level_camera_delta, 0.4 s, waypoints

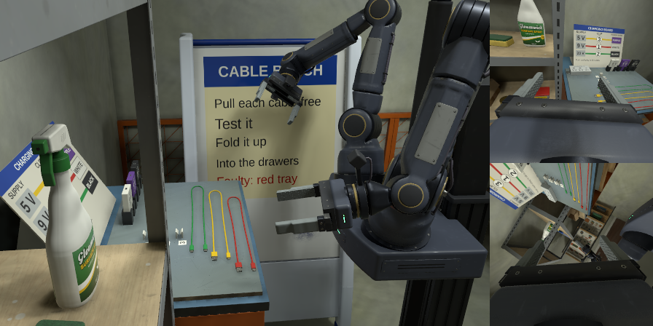R 90 345 1250, -32 44 -84, 82 57 -2, 110. L 73 393 714, -98 20 9, 9 -2 100, 110. Base. Camera 630, 0 38 92, 100 0 0

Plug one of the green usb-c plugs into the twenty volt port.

R447551513539436551500 L500500500 B500500500
